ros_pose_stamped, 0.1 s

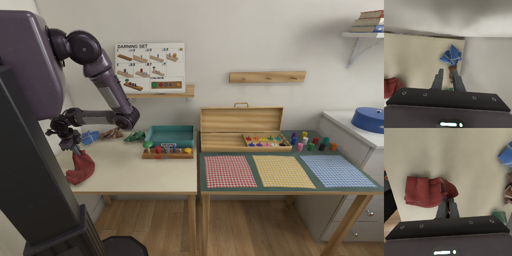R 346 -53 912, 19 -9 -98, 88 -42 21, 6. L 546 23 1060, 43 -26 -87, 75 -44 50, 22. Base. Camera -652 -230 1482, 77 -42 -48, -48 -87 -2
right_pose: {position: {x: 0.3458, y: -0.0529, z: 0.9121}, orientation: {x: 0.840, y: 0.532, z: 0.057, w: 0.089}}
right_gripper: {position: 0.0060}
left_pose: {position: {x: 0.5458, y: 0.0231, z: 1.0596}, orientation: {x: 0.839, y: 0.479, z: 0.127, w: 0.225}}
left_gripper: {position: 0.0218}
base: {forward: 0.0000, left: 0.0000, turn_left: 0.000}

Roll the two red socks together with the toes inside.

right_pose: {position: {x: 0.3106, y: -0.0461, z: 0.9252}, orientation: {x: 0.855, y: 0.501, z: 0.065, w: 0.116}}
right_gripper: {position: 0.0000}
left_pose: {position: {x: 0.5460, y: 0.0230, z: 1.0595}, orientation: {x: 0.839, y: 0.479, z: 0.127, w: 0.225}}
